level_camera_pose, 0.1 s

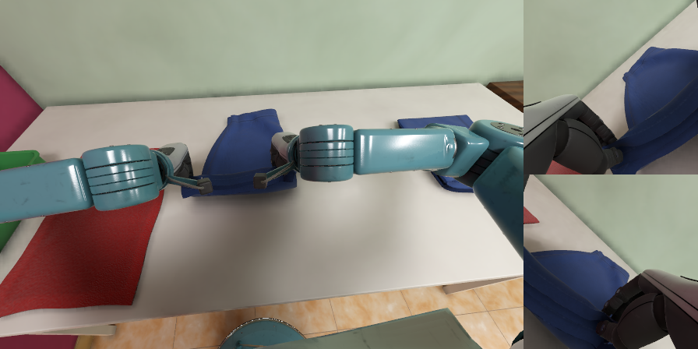R 41 376 310, -5 99 11, -16 -12 98, 1, tips 18 42 122, 22 57 125, 5 58 125. L -163 376 280, 1 99 12, 16 12 -98, 0, tips 13 -42 122, 17 -57 125, 3 -56 124. Base. Head -10 52. Camera 1288, 0 79 62, 100 0 0
R510594328495599511484488598001t500500500i500500500m500500500 L459594320501599512516512402000t500500500i500500500m500500500 B500500500 E500500

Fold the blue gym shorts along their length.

R509591333494599513484486598000t502526487i498480491m500489495 L458591326501599514516514402000t506473486i503520491m501508496
